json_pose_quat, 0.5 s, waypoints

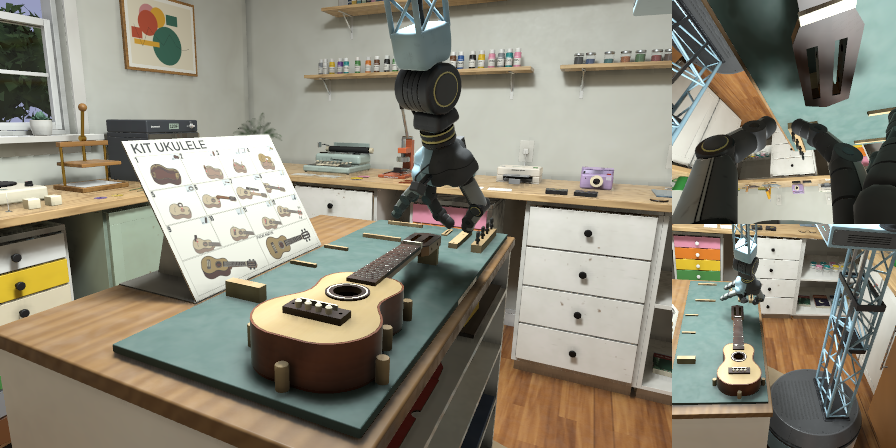R 412 -2 113, -12 -46 -88, 95 -31 3, 19, tips 0 -22 176, 30 125 157, 0 20 178, -30 125 157. Base. Camera 197 908 307, 46 -86 -22, -88 -47 1
{"arm": {"position": [0.412, -0.002, 0.113], "rotation": [0.156, 0.788, 0.566, -0.187], "gripper": 0.019, "thumb": [0.000, -0.022, 0.176], "index": [0.030, 0.125, 0.157], "middle": [0.000, 0.020, 0.178], "ring": [-0.030, 0.125, 0.157]}, "base": [0.000, 0.000, 0.000]}

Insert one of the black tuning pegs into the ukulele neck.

{"arm": {"position": [0.401, -0.125, 0.089], "rotation": [0.235, 0.676, 0.670, -0.196], "gripper": 0.018, "middle": [0.000, 0.020, 0.179], "ring": [-0.030, 0.125, 0.156]}}
